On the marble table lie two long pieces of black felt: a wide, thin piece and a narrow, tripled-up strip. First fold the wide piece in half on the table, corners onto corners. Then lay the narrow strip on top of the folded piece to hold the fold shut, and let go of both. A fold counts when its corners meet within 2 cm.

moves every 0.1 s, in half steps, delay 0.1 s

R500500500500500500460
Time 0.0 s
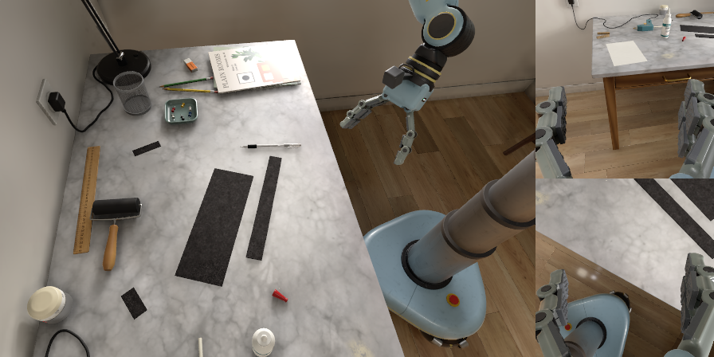C557 R555629350459582459436506577104e562550445 L672628213402520498499505600104e762589281

R484502504502502504460
R459508510503506512460
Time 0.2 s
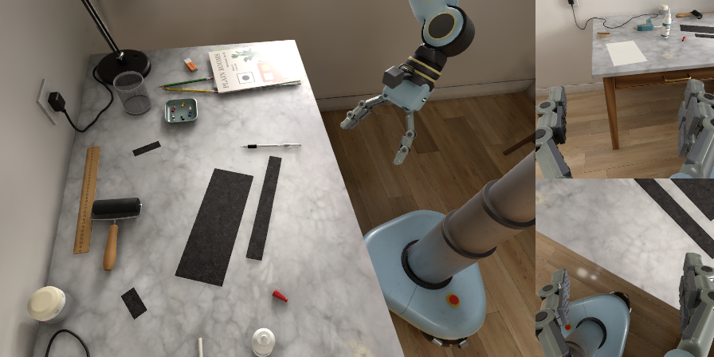C557 R555629350459582459436506577098e563550445 L672628213402520498499505600104e762589281

R429514515504514518460
R406518521502524522463
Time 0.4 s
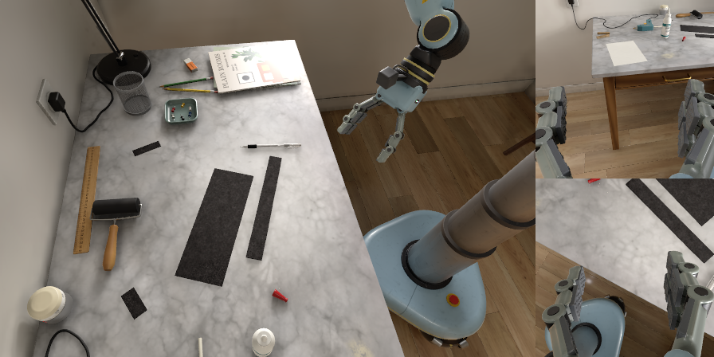C557 R550630351454580462438502578072e562551445 L672628213402520498499505600104e762589281

R394518524502532522500
R390520527500536522500
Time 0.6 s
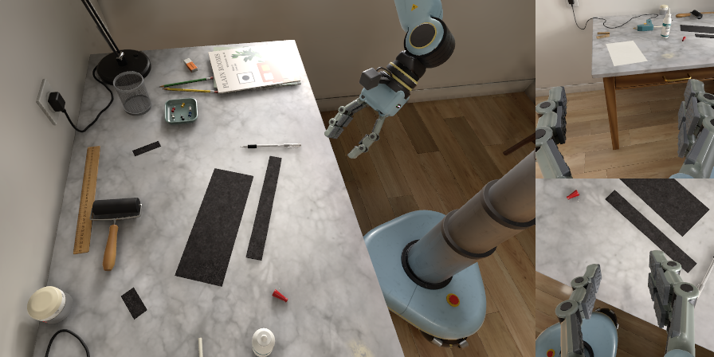C557 R540632354445577467445497584043e565555445 L672628213402520498499505600104e762589281

R388520527500538522500
R388520529500540522500
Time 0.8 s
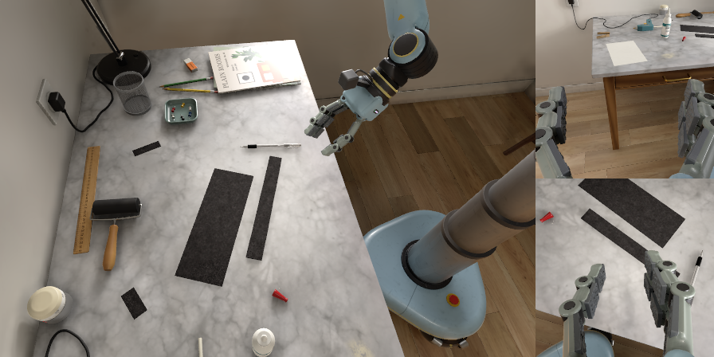C557 R529634356436573475457493590042e569561445 L672628213402520498499505600104e762589281

R390518529502540520500
R390520529502540518500
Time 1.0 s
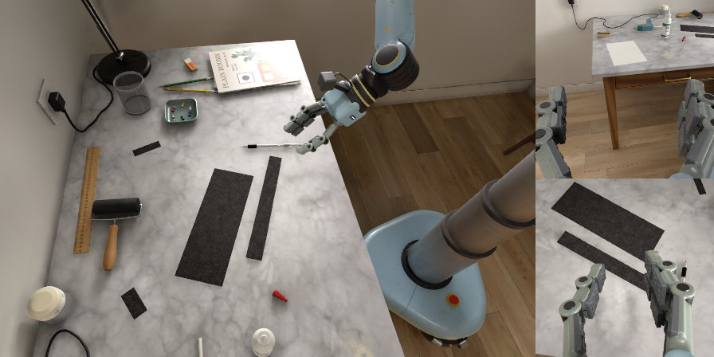C557 R517636359428568484470490595042e573569443 L672628213402520498499505600104e762589281

R390520527504540518500
R392520529506540516500
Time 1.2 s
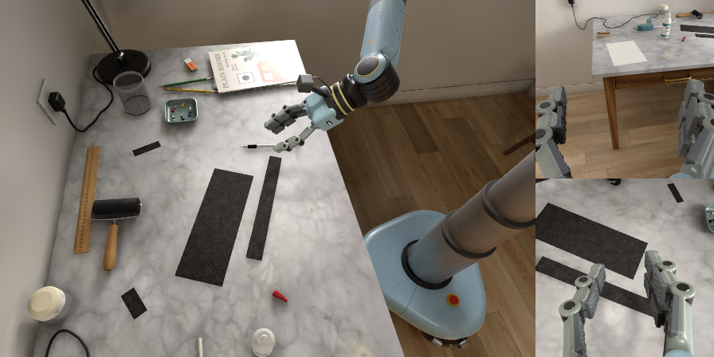C557 R506638362423564495484488598042e575577438 L672628213402520498499505600104e762589281

R406516525505536512500
R426514519505528508500
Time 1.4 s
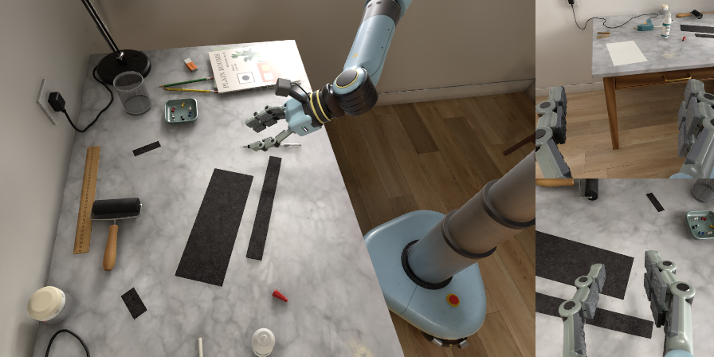C557 R495640365420560507498486599042e576584431 L672628213402520498499505600104e762589281

R453508513505520506500
hold
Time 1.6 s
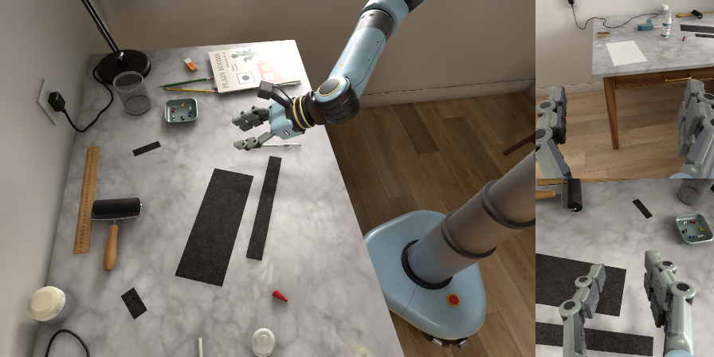C557 R488642367420558515507484598042e575588425 L672628213402520498499505600104e762589281

hold
R500500500
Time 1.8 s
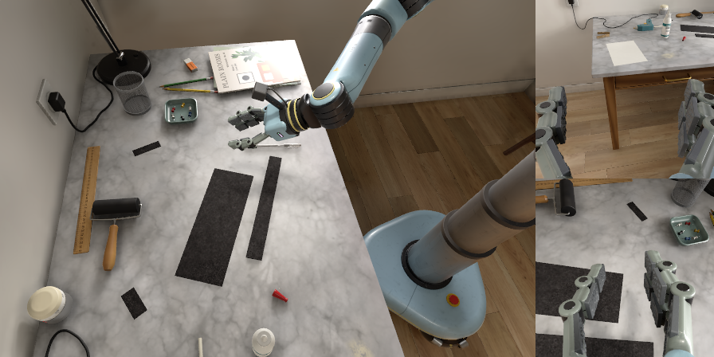C557 R487642367420557518510483598042e575590422 L672628213402520498499505600104e762589281

hold
hold
